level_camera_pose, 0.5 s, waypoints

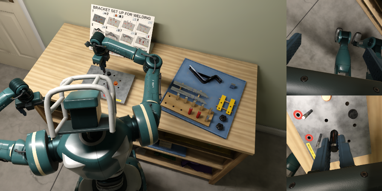R -217 1032 862, 0 100 0, 33 0 94, 15. L -532 1044 581, 0 100 0, 96 0 29, 110. Base. Camera 1200, 1 84 54, 100 -1 0
R446758465500600500533500594015 L367761395500600500596500529110 B500500500

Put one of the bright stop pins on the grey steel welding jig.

R419767473500600500529500596000
